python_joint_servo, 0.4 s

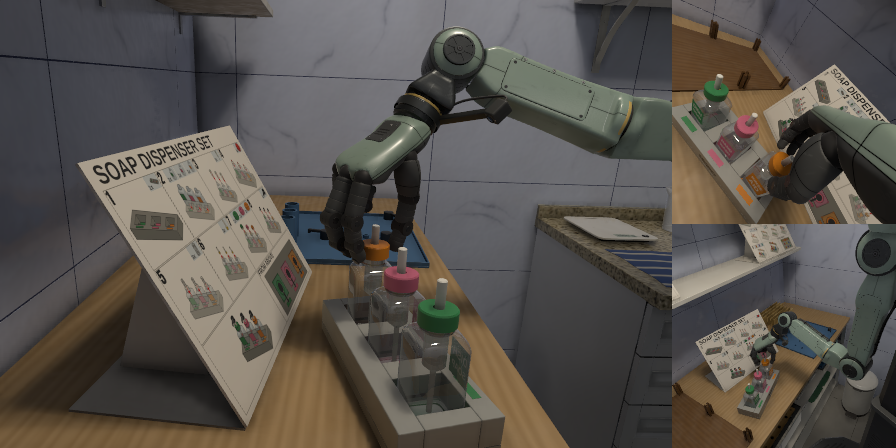R joints -15 -4 113 23 -79 -38, 468 202 145, 0 0 -100, 57 82 0, 48, tips 19 23 149, 31 90 150, 8 90 149, -13 48 79. Torso joints 795. Base. Camera 295 766 341, 36 -89 -28, -92 -39 4
arm.servo_j([-0.264, -0.069, 1.967, 0.402, -1.386, -0.668])
arm.gripper.move(0.048)
arm.move_thumb(0.019, 0.023, 0.149)
arm.move_index(0.031, 0.090, 0.150)
arm.move_middle(0.008, 0.090, 0.149)
arm.move_ring(-0.013, 0.048, 0.079)
torso.move(0.795)
base.move(0.000, 0.000, 0.000)

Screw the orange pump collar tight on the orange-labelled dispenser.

arm.servo_j([-0.192, 0.103, 1.776, 0.635, -1.708, -1.237])
arm.gripper.move(0.045)
arm.move_thumb(0.019, 0.025, 0.149)
arm.move_index(0.031, 0.087, 0.150)
arm.move_middle(0.008, 0.089, 0.150)
